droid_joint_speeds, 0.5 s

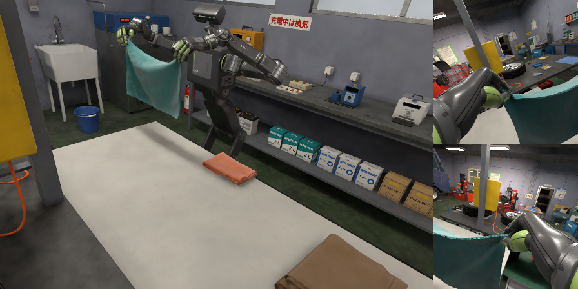R joints 146 86 -116 123 98 -40 42, 443 -242 1298, 36 59 -72, 87 7 49, 0, tips 17 44 124, 22 55 127, 4 47 125, -12 47 122, -28 49 109. L joints 112 78 -74 130 79 -55 61, 433 200 1303, 42 -44 -79, -86 7 -50, 0, tips 15 -47 121, 21 -55 125, 4 -55 124, -12 -50 122, -27 -52 109. Torso joints 474. Base. Camera 1216 1193 1549, -65 -59 -47, -70 71 8

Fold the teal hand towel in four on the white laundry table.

[0.00, 0.00, 0.00, 0.00, 0.00, 0.00, 0.00, 1.00, 0.000, 0.000, 0.000, 0.000, 0.000, 0.000, 0.000, 0.000, 0.000, 0.000, 0.000, 0.000, 0.000, 0.000, 0.000, 0.00, 0.00, 0.00, 0.00, 0.00, 0.00, 0.00, 1.00, 0.000, 0.000, 0.000, 0.000, 0.000, 0.000, 0.000, 0.000, 0.000, 0.000, 0.000, 0.000, 0.000, 0.000, 0.000, 0.000, 0.000, 0.000, 0.000]
